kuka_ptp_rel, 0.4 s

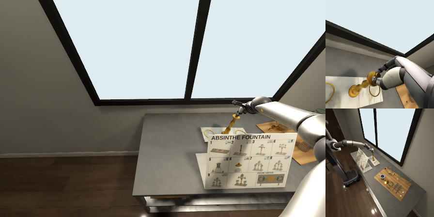R joints 131 50 17 66 111 31 -133, 613 -460 225, 15 13 -98, 79 -61 4, 3, tips 12 29 103, 13 50 105, 6 38 52, -8 36 47. Torso joints 827. Base. Head 0 41. Camera 136 -3 688, 75 0 -66, 0 -100 0

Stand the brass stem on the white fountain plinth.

PTP_REL {A1 -0.52, A2 0.30, A3 0.43, A4 -0.53, A5 0.29, A6 0.00, A7 -0.70}
GRIP(4.7)
SET_thumb({thumb_x -3.9, thumb_y -25.6, thumb_z 10.3})
SET_index({index_x -5.4, index_y 26.6, index_z 12.3})
